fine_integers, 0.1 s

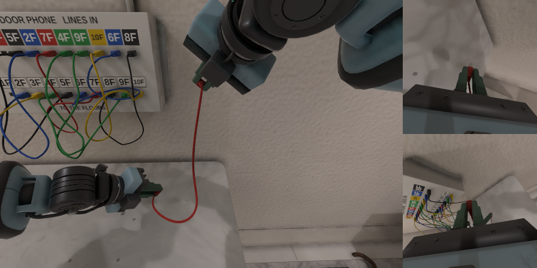R 562 11 1132, 73 38 -57, -6 -79 -61, 12. L 572 149 814, 56 -52 -65, 25 -64 73, 12. Base. Head 2 31. Camera 241 3 1207, 86 3 -51, 3 -100 0
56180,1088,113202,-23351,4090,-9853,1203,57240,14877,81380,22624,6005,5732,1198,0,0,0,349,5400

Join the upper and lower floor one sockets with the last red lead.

54663,1706,115391,-23023,4302,-9556,0,55880,15600,81670,22224,6099,4665,13,-3,16,1,349,5400
